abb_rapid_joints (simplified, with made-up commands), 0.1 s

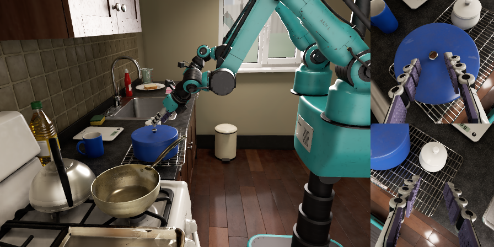R joints 11 37 146 24 60 138, 662 -207 199, 55 26 -79, 42 -91 0, 42. L joints -3 46 150 28 53 138, 696 51 173, 58 -41 -71, -57 -82 0, 42. Torso joints 361. Camera 481 997 527, 11 -93 -36, -99 -10 -4
T_ROB_R: MoveAbsJ [10.9,37.1,146.1,24.3,60.2,137.6], v10, fine, tool0;
T_ROB_R: g_MoveTo 42.0;
T_ROB_L: MoveAbsJ [-2.5,45.8,150.3,28.3,53.5,137.9], v10, fine, tool0;
T_ROB_L: g_MoveTo 41.7;
Set_torso [360.7];

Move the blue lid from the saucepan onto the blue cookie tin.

T_ROB_R: MoveAbsJ [10.9,37.2,146.1,24.2,60.3,137.7], v10, fine, tool0;
T_ROB_L: MoveAbsJ [0.0,39.2,150.9,30.0,54.7,135.2], v300, fine, tool0;
